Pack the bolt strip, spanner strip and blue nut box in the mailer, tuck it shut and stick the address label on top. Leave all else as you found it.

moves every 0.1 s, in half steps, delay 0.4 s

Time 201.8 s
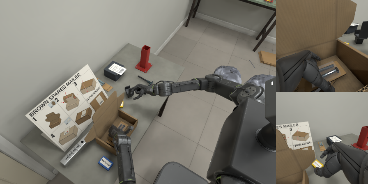C552 R510696397435571472460500592019t512517604i513561605m505537562r491534555l482533550e621669404 L490732360527585545586500449057t512508604i513413604m505464562r492466555l482467550e515676257

L479442426505504495500
L466470403508506493500
L459494387508506493500
L454508382508506493500
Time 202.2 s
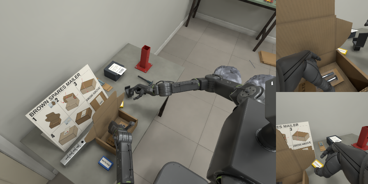C552 R510696397435571472460500592019t512517604i513561605m505537562r491534555l482533550e621669404 L491718359527585546586500449057t512508604i513413604m505464562r492466556l482467550e511672253

L454514382505506495500
L454516382505506495500
L456520382e501444429
L457524384504504499500
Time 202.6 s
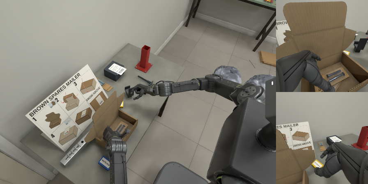C552 R510696396435571472460500592019t512517604i513561605m505537562r491534555l482533550e621669404 L486710344530583548585500447057t512508604i513413604m505464562r492466556l482467550e508665237

L467538405504502499500
L482556441
L500570480
L513576507
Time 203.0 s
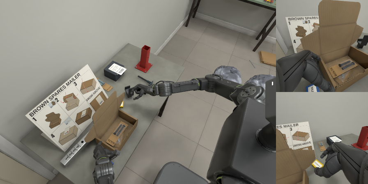C552 R509696396435571472460500592019t512517604i513561605m505537562r491534555l482533550e621669404 L478713323534580549583499444057t512508604i513413604m505464562r492466556l482467550e509656221

L515562516
L512536513
hold
hold
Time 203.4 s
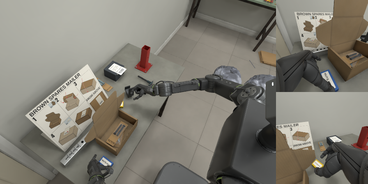C552 R509695396435571472460500592019t512517604i513561605m505537562r491534555l482533550e621669404 L474723310535579551582500443057t512508604i513413604m505464562r492466556l482467550e510655217

hold
hold
L502512498
L503524497500498500500
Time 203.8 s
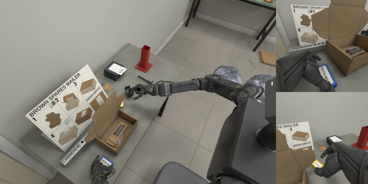C552 R509696396435571472460500592019t512517604i513561605m505537562r491534555l482533550e621669404 L475731312535579551582500443057t512508604i513413604m505464562r492466556l482467550e511660220

L502532498
L502530498
L502520498
hold
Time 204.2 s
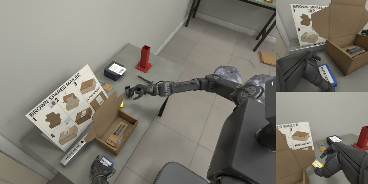C552 R509696396435571472460500592019t512517604i513561605m505537562r491534555l482533550e621669404 L475732312535579551582500443057t512508604i513413604m505464562r492466556l482467550e512661220

hold
hold
L500498500t500495501i500503501
Lt500493501i500505501
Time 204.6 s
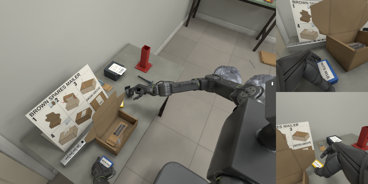C552 R509695396435571472460500592019t512517604i513561605m505537562r491534555l482533550e621669404 L476737312535579551583500444057t512508604i513413604m505464562r492466556l482467550e513665222

hold
Lt500499500i500505500
Lt500503500i500504500
Li500504500
Li500505500
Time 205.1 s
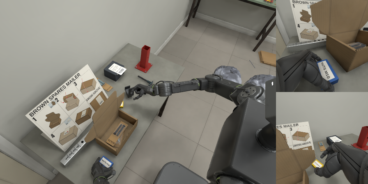C552 R509695396435571472460500592019t512517604i513561605m505537562r491534555l482533550e621669404 L475737312535579551583500444050t513503605i513417606m505464562r492466556l482467550e514665222

Lt500496501i500503501
Lt500487502i500511501m500500498r500500498l500500499
Lt501477501i501519500m500500497l500500498
Lt501474501i502525499r500500497
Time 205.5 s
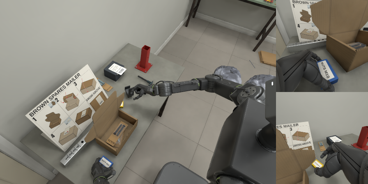C552 R509696396435571472460500592019t512517604i513561605m505537562r491534555l482533550e621669404 L475737312535579551583500444050t512505605i513421605m505464562r492466556l482467550e514665222

Lt501477500m500500497l501500498
Li501526498m500500497r500500498l501500498
Lr500500498
Lm500500497r500500498l500500498
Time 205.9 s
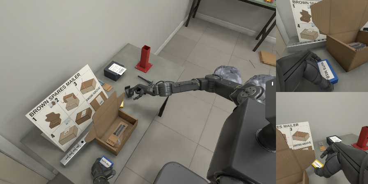C552 R509695396435571472460500592019t512517604i513561605m505537562r491534555l482533550e621669404 L475737312535579551583500444044t513500606i513423606m505464560r492466554l482467549e514665222

hold
L502498498i502525498m500500497r500500498l500500498
L502488498
L502474498
L502452500i501524498m500499499r500499498l500499499e478458489
L502434500
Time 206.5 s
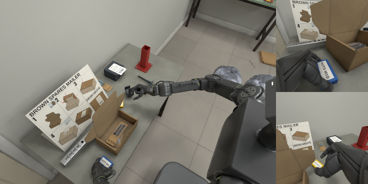C552 R509695396435571472460500592019t512517604i513561605m505537562r491534555l482533550e621669404 L475737312535579551583500444044t512501605i513424606m505464556r492466551l482467546e514665222

L503416503
L508406510500498500500
L518402529500496500500
L528406551500490498500
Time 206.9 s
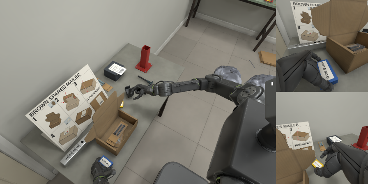C552 R509696396435571472460500592019t512517604i513561605m505537562r491534555l482533550e621669404 L475733312534579551583500444045t512501605i513424606m505463554r492466549l482467544e512662221

L541424574498482498500
L548446590500472498500
L550468601502466498500
L544484608502462498500
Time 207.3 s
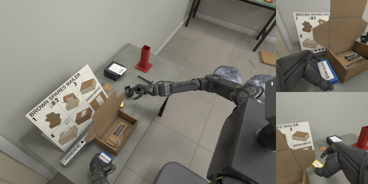C552 R509695396435571472460500592019t512517604i513561605m505537562r491534555l482533550e621669404 L476718314534579551584500445045t512501605i512424606m505463553r492466548l482466544e509653217

L539496613502462500500
L532506617502462502500e522578625
L528516618502462502500r500499499l500499499e530566635
L523520611499466504500e534554634
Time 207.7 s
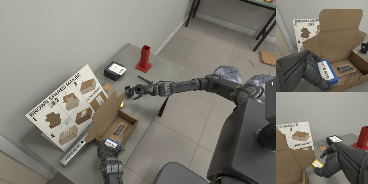C552 R509696396435571472460500592019t512517604i513561605m505537562r491534555l482533550e621669404 L483707329527579555591498458045t512501605i512424606m505463553r492466548l482466544e511661222

L518516576499476504500e529534594
hold
L505502507
hold
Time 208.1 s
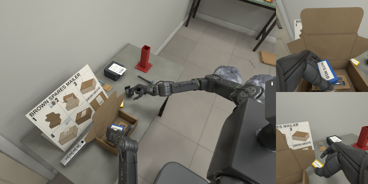C552 R509696396435571472460500592019t512517604i513561605m505537562r491534555l482533550e621669404 L488708350513578561598499480045t512501605i512424606m505463553r492465548l482466543e514675243

hold
hold
L502500500
L502514498
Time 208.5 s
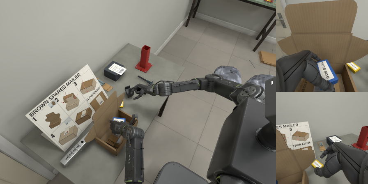C552 R510696397435571472460500592019t512517604i513561605m505537562r491534555l482533550e621669404 L490710360506579561600500490045t512501605i512424606m505463553r492465547l482465543e518679255

L500538498
L501560496
L502568498
L502562498
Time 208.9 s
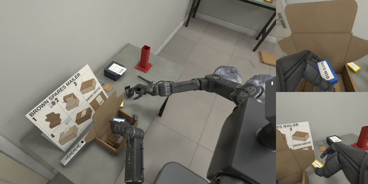C552 R510696397435571472460500592019t512517604i513561605m505537562r491534555l482533550e621669404 L490710360506579561600500490045t512501605i512424606m505463553r492465547l482465543e518679255

L503550497
L503538497
L502530498e505502507
L500522498e501500506
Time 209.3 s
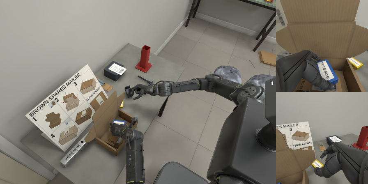C552 R510696397435571472460500592019t512517604i513561605m505537562r491534555l482533550e621669404 L490719360506579561600500490045t512501605i512424606m505463553r492465547l482465543e521682255

hold
hold
hold
R497478493500494508500 Lt501488501i501512500
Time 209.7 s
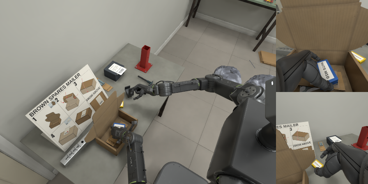C552 R510695397435571472460500592019t512517604i513561605m505537562r491534555l482533550e621669404 L490727360506579561600500490045t512501605i512424606m505463553r492465547l482465543e523684256

R492454490503488515500 Lt499500500i499500500
R477432485508482520500 Lt500501500i500499500
R457420481516478520500 Lt500501500i500499500
R435416472525474518500 Lt500501500i500499500
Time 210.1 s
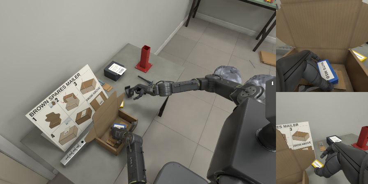C552 R510695396435571472460500592019t512517604i513561605m505537562r491534555l482533550e621669404 L490729360506579561600500490045t512501605i513424606m505463553r492465547l482465543e523684257

R420416462532470511500e425472508 L500498498
R414420453538468504500e408460507 L500492498
R414422443540468496500e397448502 L500482498
R417428429536466485500 L500458498
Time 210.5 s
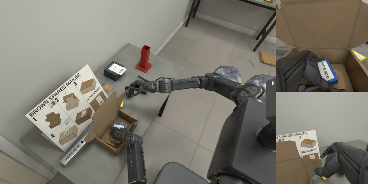C552 R504683394431565468450489586019t512517604i513561605m505537562r491534555l482533550e620667406 L490729360506579561600500490049t512504605i513422606m505463553r492465547l482465543e523684257

R424436414531466478500 L501436496
R431448403523466476500 L500412490500502498500i500498500m500500501r500500501l500501501
R439460403513470478500 L497398477502506498500t500499500i500497500m500501505r500502503e462468469
R460476430505478485500 L488400450505510497500i500497500m500501506r500501505l500502504e456458439
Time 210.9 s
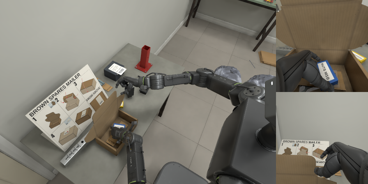C552 R489670385436571470435470570019t512517604i513561605m505537562r491534555l482533550e605661406 L490727360506579561600500490050t512504605i512421606m505463553r492465547l482465543e523684256

R481488463 L479408426509516496500t501500500i500498500m500501506e458450411
L470412414513518495500t500501500m500500505r500500502e463442396
L461412414518518494500r500500502l501501502e468432393
L449412422520518494500l501501502
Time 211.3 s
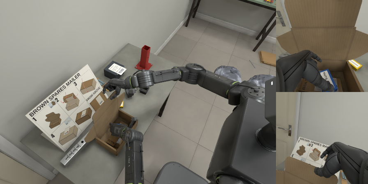C552 R477661369452582469419472551019t512517604i513561605m505537562r491534555l482533550e586650402 L489712357507578562599500489050t512504605i512419606m505463556r492466549l482466544e519680253

L438412429520518494500
L427412441522518494500r500500502
L424414453521518496500l500500501
L445438470516512499500
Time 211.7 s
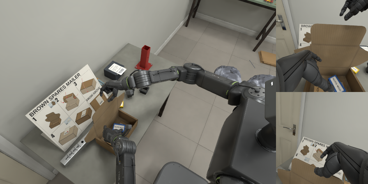C552 R475661366455583468417474549019t512517604i513561605m505537562r491534555l482533550e582648401 L484696343516573567598498479051t512504605i512417606m505464562r492466553l482468547e512670236

hold
L495490495l500499501
Lr500500501
hold
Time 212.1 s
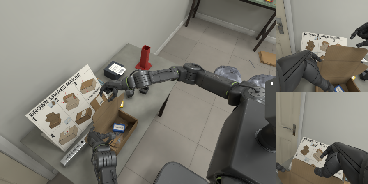C552 R475661366455583468417474549019t512517604i513561605m505537562r491534555l482533550e582648401 L471681333526563573595499468051t512504605i512417606m505464562r492466555l482468549e508657223

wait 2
R504498501
L506500501
hold
L504498501
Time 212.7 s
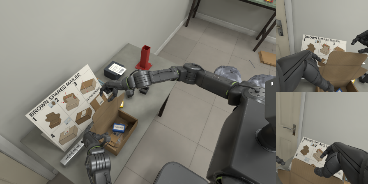C552 R475661366455583468417474549019t512517604i513561605m505537562r491534555l482533550e582648401 L469678332526562574594500467051t512504605i512417606m505464562r492466556l482467550e507653221

hold
L502498500
hold
R502510500t500506500i500495500
R502530500
R502548500i500495500
R502554500t500504500i500495500e506524493
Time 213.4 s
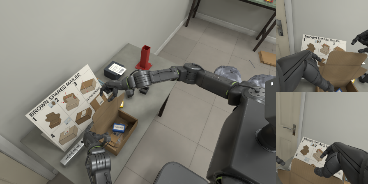C552 R475661366455583468417474549019t512517604i513561605m505537562r491534555l482533550e582648401 L470678332526562574594500466051t512504605i512417606m505464562r492466556l482467550e507654221

R504544501t500504500i500495500e505514497
R504526501i500495500e502508498
Rt500504500i501494500
Rt500504500i501494500
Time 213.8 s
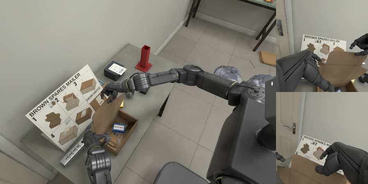C552 R475667366455583468417474549011t513523604i513557605m505537562r491534555l482533550e583650400 L470678332526562574594500467051t512504605i512417606m505464562r492466556l482467550e507654221

Rt500504500i501494500
Rt500504500i501494500
Rt500504500i501494499
R506506499503500507500t500505500i500496499
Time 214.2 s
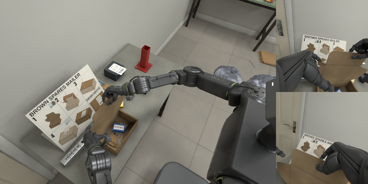C552 R475671366455584468417474549004t513527604i513550606m505537562r491534554l482533550e583652400 L470678332526562574594500467051t512504605i512417606m505464562r492466556l482467550e507654221

R515508495512500521500t500504498i500495498
R523510489518500532500t501511496i502489496m500500498r500500499l500500498
R528512486521502537500t501517493i503483492m500500497r500500498l501500498
R530518484520502539500t501517493r500500498
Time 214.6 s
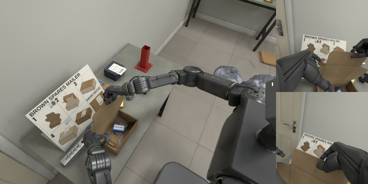C552 R475671366455584469417473549000t513530605i514544606m505537562r491534554l482533550e583652400 L470678332526562574594500466051t512504605i512417606m505464562r492466556l482467550e507654221

R530522484520500539500t501518493i502484492m500500497r500500498l501501498
R530528484520500539500r500500498
R530534484520500539500i502483492m500500497r500500498l500500498
R528542486520500541500r500501498l500500498e554582450
